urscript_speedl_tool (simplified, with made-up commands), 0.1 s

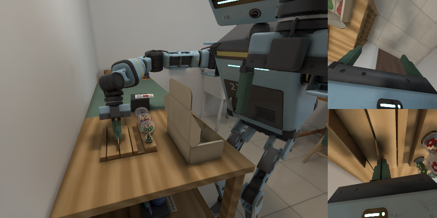R -175 328 522, 10 93 -35, 96 0 29, 2. L 176 107 222, 0 100 0, 55 0 -84, 110. Base. Camera 375, 0 38 93, 100 0 0

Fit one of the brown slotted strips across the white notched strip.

right: speedl(in_tool([-0.029, 0.001, -0.099, 0.00, 0.00, 0.00]), a=5)
right: rq_move(255)
left: speedl(in_tool([0.000, 0.000, 0.000, 0.00, 0.00, 0.00]), a=5)
left: rq_move(0)
set_base([0.000, 0.000, 0.00])
